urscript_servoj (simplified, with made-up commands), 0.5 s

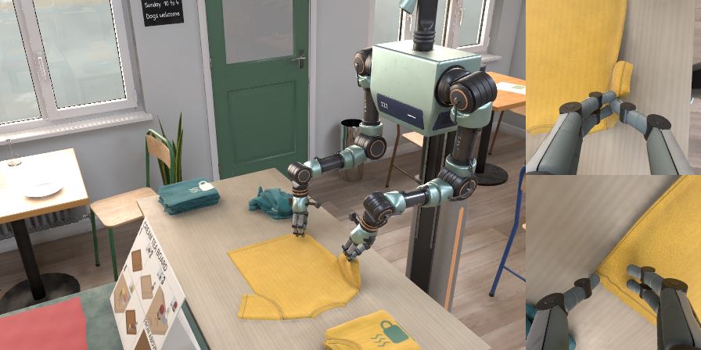R joints -6 -4 93 1 -87 -45, 383 -191 28, 1 9 -100, 72 69 7, 37, tips 0 -28 145, 12 26 147, -12 26 147. L joints -14 -9 109 12 -90 -1, 365 116 94, 10 -35 -93, -99 -3 -10, 0, tips 0 4 143, 12 -4 145, -12 -7 146. Torso joints 858. Base. Camera 1163 1206 1035, -37 -82 -43, -91 42 -4
right: servoj([-0.1027, -0.0767, 1.6270, 0.0141, -1.5174, -0.7808])
right: rq_move(180)
right: set_thumb([0.000, -0.028, 0.145])
right: set_index([0.012, 0.026, 0.147])
right: set_middle([-0.012, 0.026, 0.147])
left: servoj([-0.2401, -0.1572, 1.9086, 0.2137, -1.5750, -0.0250])
left: rq_move(255)
left: set_thumb([0.000, 0.004, 0.143])
left: set_index([0.012, -0.004, 0.145])
left: set_middle([-0.012, -0.007, 0.146])
set_torso([0.858])
set_base([0.000, 0.000, 0.0000])

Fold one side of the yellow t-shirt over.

right: servoj([-0.0970, -0.1223, 1.5781, -0.1046, -1.4666, -0.7754])
right: rq_move(181)
right: set_index([0.012, 0.027, 0.147])
right: set_middle([-0.012, 0.027, 0.147])
left: servoj([-0.2381, -0.1572, 1.9062, 0.2137, -1.5751, -0.0245])
left: set_thumb([0.000, -0.013, 0.133])
left: set_index([0.012, 0.010, 0.138])
left: set_middle([-0.012, 0.009, 0.138])
set_base([0.000, 0.000, 0.0001])
